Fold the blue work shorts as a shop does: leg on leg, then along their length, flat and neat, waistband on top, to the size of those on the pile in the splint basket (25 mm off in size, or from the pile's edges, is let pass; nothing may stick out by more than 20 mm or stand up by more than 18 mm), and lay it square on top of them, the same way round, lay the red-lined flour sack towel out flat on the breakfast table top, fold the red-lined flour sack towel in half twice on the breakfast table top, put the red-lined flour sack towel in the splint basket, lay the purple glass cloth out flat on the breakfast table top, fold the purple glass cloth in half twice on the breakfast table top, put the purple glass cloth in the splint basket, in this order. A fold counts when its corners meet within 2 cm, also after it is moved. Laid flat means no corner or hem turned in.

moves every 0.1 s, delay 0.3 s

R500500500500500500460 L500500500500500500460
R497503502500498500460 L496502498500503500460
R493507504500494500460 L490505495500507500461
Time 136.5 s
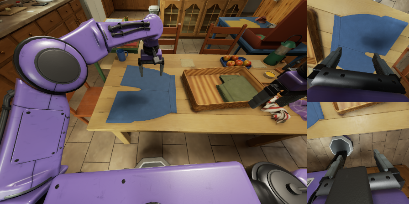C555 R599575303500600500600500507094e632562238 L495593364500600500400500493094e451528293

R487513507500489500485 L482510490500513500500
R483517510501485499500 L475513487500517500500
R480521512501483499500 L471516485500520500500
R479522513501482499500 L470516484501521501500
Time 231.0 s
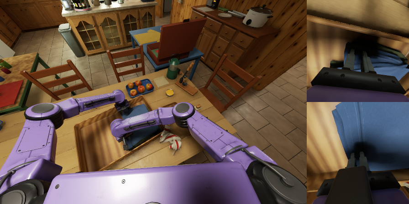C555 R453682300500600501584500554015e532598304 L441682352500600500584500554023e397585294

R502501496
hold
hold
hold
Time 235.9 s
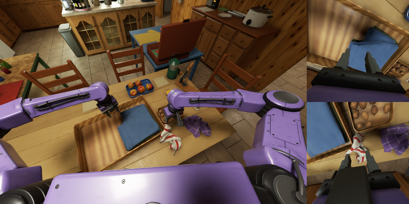C555 R527644320500600500594500535047e605573300 L435643328500600500573500569047e376565274

R554497510500504499500 L495495478499496500500
R554497511500504499500 L495497478499496500500
R551498510500505499500 L495498479499496500500
R542499508 L495499483500497500500
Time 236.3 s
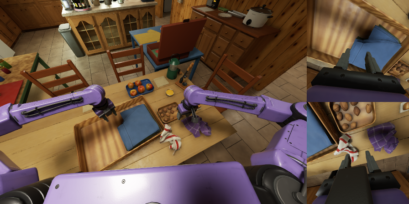C555 R546642324499600500595501530047e618572287 L433640321500600501569499572047e372564268

R531500505 L496499487500497500500
R517500503500501500500 L498500492
hold
hold
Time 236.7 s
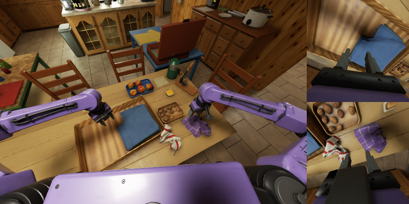C555 R563642327500600500597500526047e625571275 L431639314500600500566500575047e369565261

hold
hold
L507506497500502500468
L515514494500504500500e504504512
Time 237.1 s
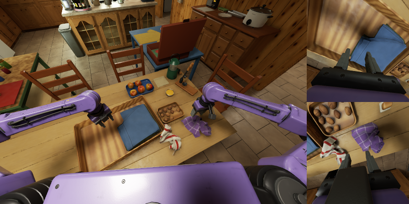C555 R566642328499600500597501525047e627571272 L431639312500600500565500576047e369565259

Re500502500 L524524490500507500500e508508520
L528531489500509500500e510510524
L529536488500510500500e512513527
L527538489500511500500
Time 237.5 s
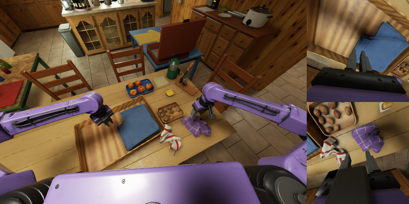C555 R566642328500600500597500525047e627571272 L434643311500600500567500574015e369566261

L524541489500511500500
L521543491500511500500
L518545492501510500500
L515544494501509499500
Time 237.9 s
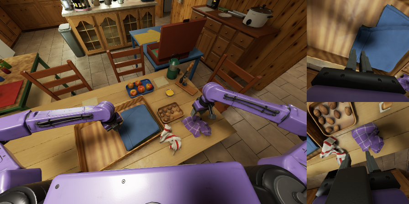C555 R566642328500600500597500525047e627572272 L443653308500600499574500567015e373570270

L510537495501507499500e511520511
L506528497e508518506
L502521498500502500500
L501518499
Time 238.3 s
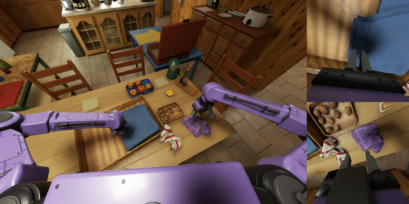C555 R566642328500600500597500525047e627572272 L450670305500600500583500556015e380576279

L500516500
L500514500
L499510500
L500506500
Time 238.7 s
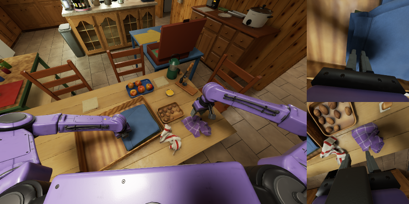C555 R566642328500600500597500525047e627572272 L451678304500600500585500553015e382581281

L499504500
hold
L497502499
L496502498
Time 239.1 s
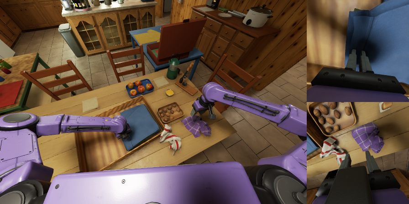C555 R566642328500600500597500525047e627572272 L451682304500600500584500554015e383583282

L495502498
L495502497
L495501497
L495501497
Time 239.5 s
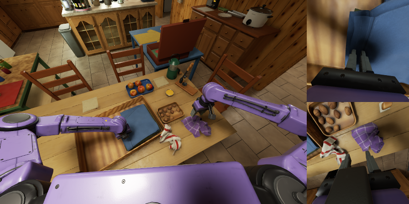C555 R565642328500600500597500525047e626572272 L451682304500600500584500554015e383583282

L495502497
L496502498
hold
hold
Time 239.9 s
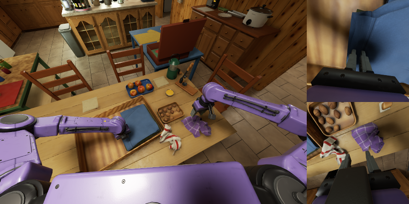C555 R565642328500600500597500525047e626572272 L449682304500600500584500554015e382583281

hold
L498500499
L498499499
L498496499
L499493499
L499488499
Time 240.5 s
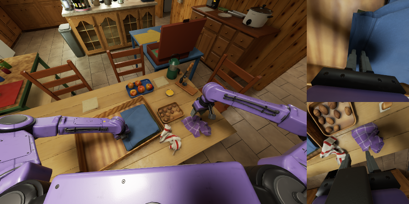C555 R565642328500600500597500525047e626572272 L449682303500600500584500554015e381582280

L500484500500499500500
L502481499500496500500e496494496
L505479498500491500500
L508476496500486500500
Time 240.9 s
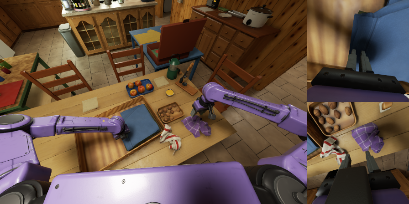C555 R566642328500600500597500525047e627572272 L449679303500600500584500554015e381581280

L510473496500482500500
L512473495500479500500
L513476494500478500500
L514483494500478500500e505494507
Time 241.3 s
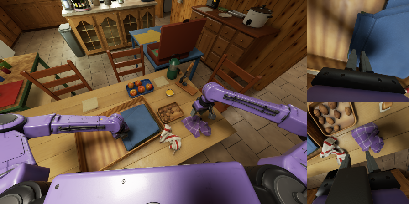C555 R566642328500600500597500525047e627572272 L451671302500600500578500563015e380579279

L515488495500479500500e507497509
L516493494499479500500e510501511
L517494494500479500500e512499513
L518496493500479500500e514500514
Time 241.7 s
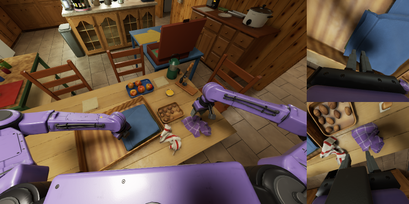C555 R566642328500600500597500525047e627572272 L455663300500600500559499581015e380575280

L518496494500479500500e514499514
L519496494500479500500e515501514
L520497494500479500500
L522497494500479500500
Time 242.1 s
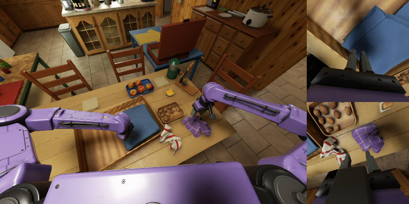C555 R566642328500600500597500525047e627572272 L461661298500600500536500593015e384574284

L523497494500478500500
L524497494500478500500
L524498493500479500500e522501516
L525498493500479500500e523504515
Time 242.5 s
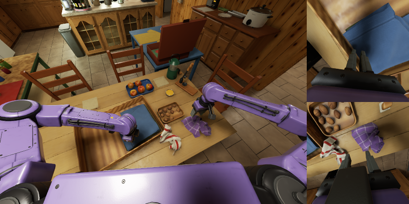C555 R566642328500600500597500525047e627572272 L468660296500600500511500599015e390575290

L526499493500479500500
L528499493500479500500
L528500492500479500500
L523499494500483499500
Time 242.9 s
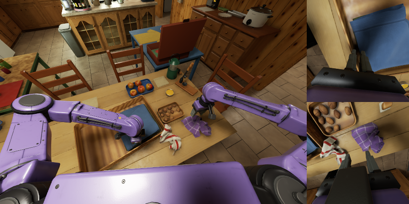C555 R565642328500600500597500525047e627572272 L477659294500600500485500599015e398574296

L517499496500488499500
L509499498500494499500
L503500499500497500500
hold
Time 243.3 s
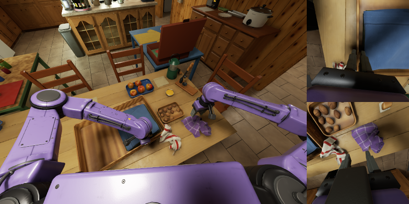C555 R565642328500600500597500525047e626572272 L485659292500600500464500593015e408574301

hold
hold
L500500502500496500500e497503499
L499501505500491500500
L498502508500484500500
